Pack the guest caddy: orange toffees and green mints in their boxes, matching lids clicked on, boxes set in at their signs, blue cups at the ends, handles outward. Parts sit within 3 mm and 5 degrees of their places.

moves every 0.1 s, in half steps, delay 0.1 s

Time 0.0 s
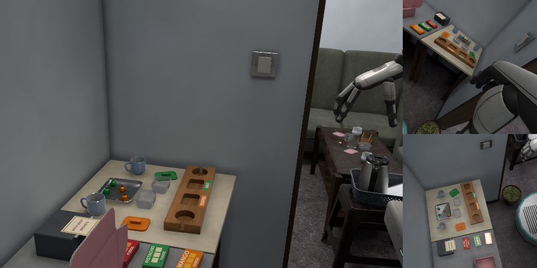C522 R635601549500600500403500523136t521485675i530648677m506649678r482650673l460647646e664517447

hold
B503502498
B510507491
B519513483
B529520475
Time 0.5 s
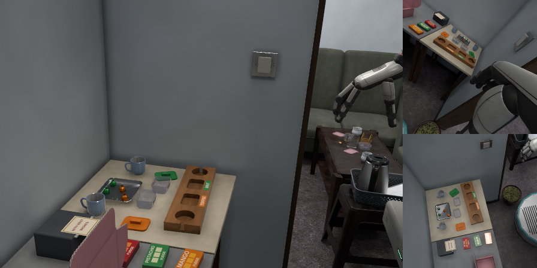C522 R633601548500600500403500525136t521484675i530648677m506649678r482650673l460647646e659517445

B537525468
B544530461
B550533457
B553535454
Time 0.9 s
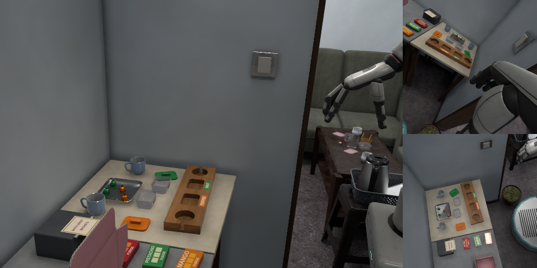C522 R622601545500600500407500536136t521484675i530648677m506649678r482650673l460647646e636517440

B554536453
B554536452
B551534455
B548532457
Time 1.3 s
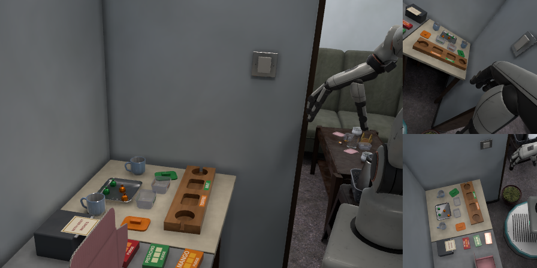C522 R607601543500600500413500549136t521484675i530648677m506649678r482650673l460647646e606517437

B542528464
B534523470
B526518476
B516511485
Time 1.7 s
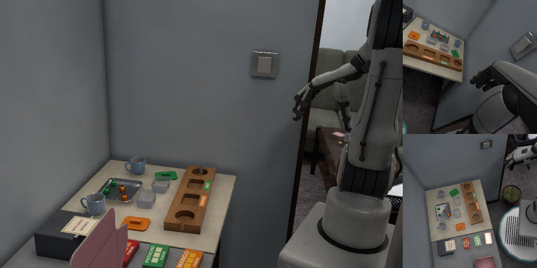C522 R596601544500600500418500557136t521484675i530648677m506649678r482650673l460647646e586517438

B507505494
hold
hold
hold
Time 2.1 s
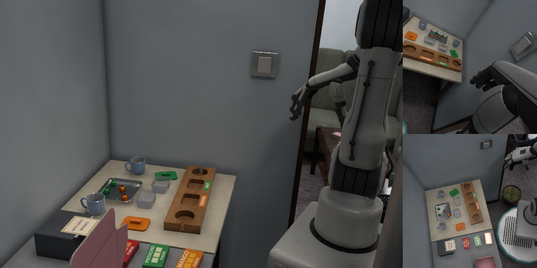C522 R596601544500600500418500558136t521484675i530648677m506649678r482650673l460647646e584517438

hold
hold
Ri499500500m500493500r500499500
Ri496500500m500459494r500474501l501492504
Ri494500500m501425465r501432485l504456509
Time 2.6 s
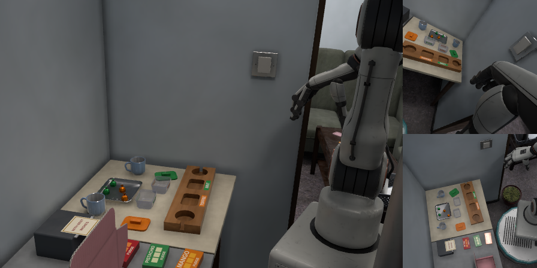C522 R596601544500600500418500558135t521485675i528648677m506634677r482642674l460645647e584517438

Ri493500499m503429440r503414443l509417484
Rm504461439r503443428l509421443
Rm502488464r502480443l506460433
Rm500498488l500494458
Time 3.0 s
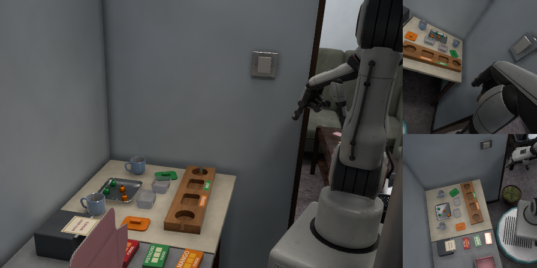C522 R596601544500600500419500558098t521484675i522644678m509563609r485558602l470553599e584517438

Rm500499497l500503486
R498500501t500502500i500499500r500500498
R481504501500498500500t500507501i500494500m500500499
R457508500500496500500t500512501i500491500
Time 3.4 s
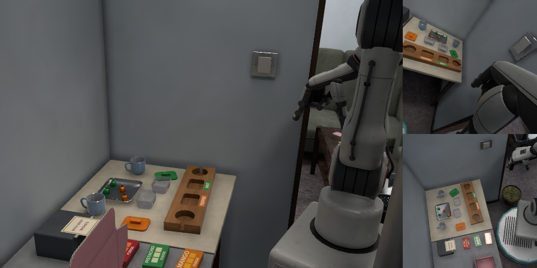C522 R593602544500600500418500557089t522489676i522637679m509562606r485557594l470556585e584517438

R427512502500492500500t500515501i500492499
R405518504500488500500t500513500i500491499
R391522503500486500500t500512500i500489500
R384524502501484502500t500512500i500488500
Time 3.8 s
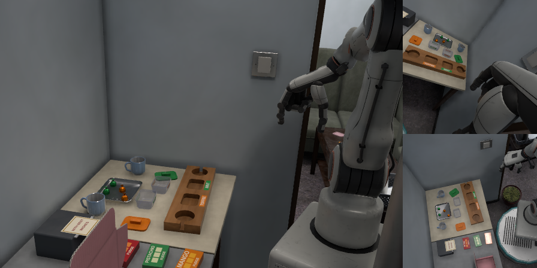C522 R575606545501600499414502551068t522505676i522626678m509562606r485557594l470556585e590517435

R384522502503482503500t500512500i500488500
R380524503503480503500t500511500i500489500
R383524504502480504500t500510500i500488500
R382526503502480506500t500510500i500488500
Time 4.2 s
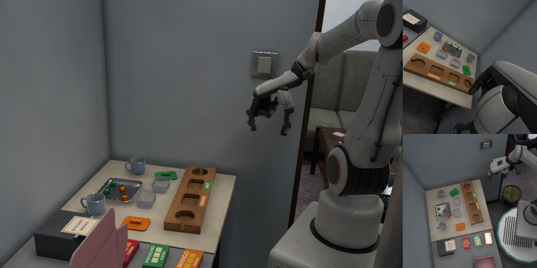C522 R547611546502600499407502536043t522521677i522609678m509562606r485557594l470556585e596515442

R382528503502478506500t500510500i500488500
R385528504502478504500t500509500i500488500
R385526504502478504500t500510500i500488500
R382528503502476506500t500510500i500494500
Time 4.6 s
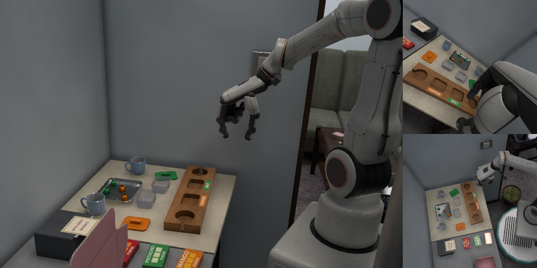C522 R525617547503600499402503521026t522531677i522596678m509562606r485557594l470556585e594514458

R383530504500476506500t500511500i500494500
R386530506500478504500t500501499i500495499r500500499
R387530503502478504500t501511497i502483496m500500497r500500497l500500497
R384532502502476506500t499503500i499499500m500500499r500500499l501500500
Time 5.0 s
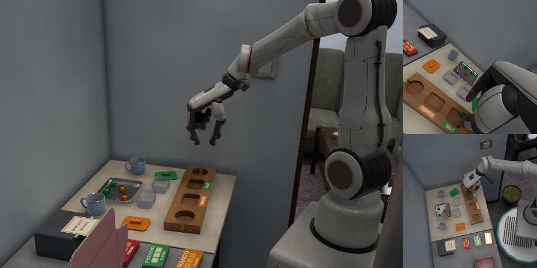C522 R497624547502600500400502501008t522543675i523582676m509562604r486557593l469556583e583516475

R385534504502476506500t500501501m500500501r500500501
R387534505500478504500t499499502
R387536503500478504500
R387538503500478506500t500501500
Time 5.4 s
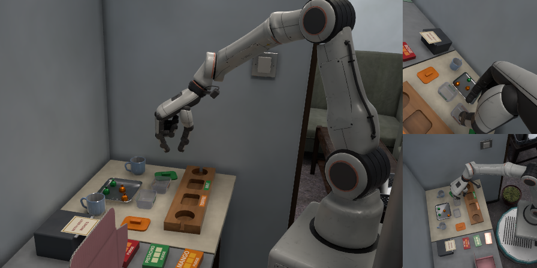C522 R471632548502600499401502484011t521543677i522588678m509562606r486557594l470555585e567523489

R389540504502478506500
R392540505502478504500
R393544503500480504500
R396548504500482504500
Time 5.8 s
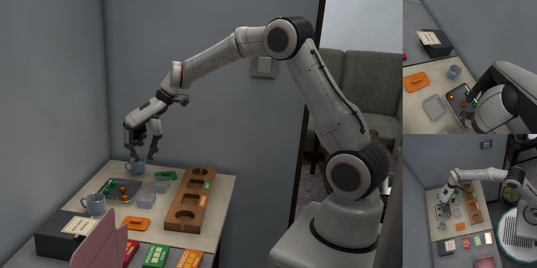C522 R450640549502600500405502470011t521543677i522588678m509562606r486557594l470555585e549537500

R398554505502484504500
R402560503502484504500i500501500
R416566502500486504500
R437566504500488506500m499500499
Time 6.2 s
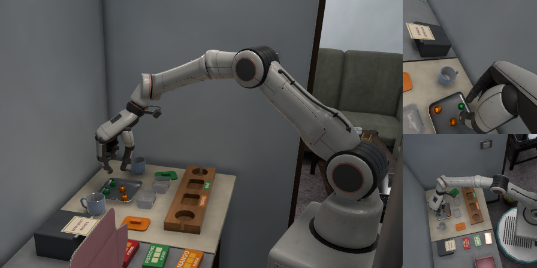C522 R429653550502600499409502458011t521543677i522588678m509562606r486557594l470555585e533559507

R460556503502492506500i500501500
R481544501502496504500
R494524502i500501500
hold
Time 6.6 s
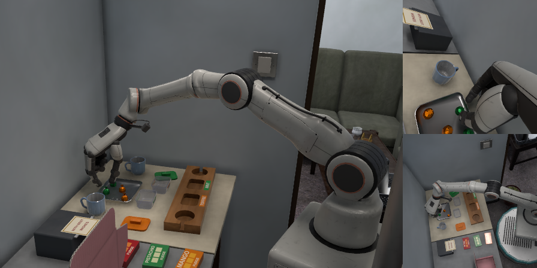C522 R423662550501600500411501454011t521543677i522588678m508562606r486557594l470555585e528570510

R503498501501500502500
R503498501i500501500
R503500501m499499500
Ri501502500
hold
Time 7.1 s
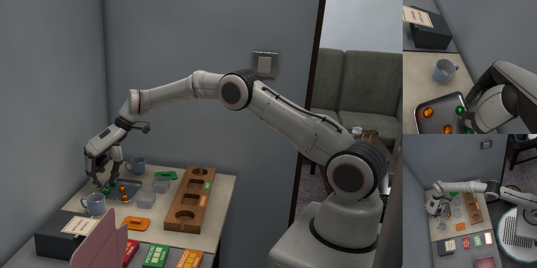C522 R423663550500600500411500454011t521543677i523588678m508562606r486557594l470555585e528570510

Rm499500500
R504496500
Ri501501500
hold
